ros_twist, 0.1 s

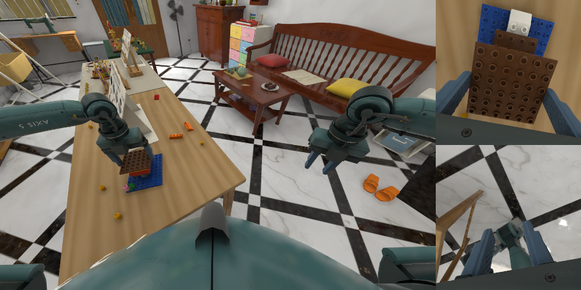R 357 -308 145, 0 0 -100, -45 -89 0, 39. L 436 279 103, 2 -2 -100, 23 -97 2, 95. Base. Head -1 46. Camera 108 -3 506, 70 -2 -72, -3 -100 0

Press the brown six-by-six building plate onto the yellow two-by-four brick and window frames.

right_twist: {linear: {x: 0.000, y: 0.000, z: 0.000}, angular: {x: 0.00, y: 0.00, z: 0.00}}
right_gripper: {position: 0.039}
left_twist: {linear: {x: 0.000, y: 0.000, z: 0.038}, angular: {x: 0.00, y: 0.00, z: 0.00}}
left_gripper: {position: 0.085}
cmd_vel: {linear: {x: 0.000, y: 0.000}, angular: {z: 0.00}}
head: {pan: 0.00, tilt: 0.00}
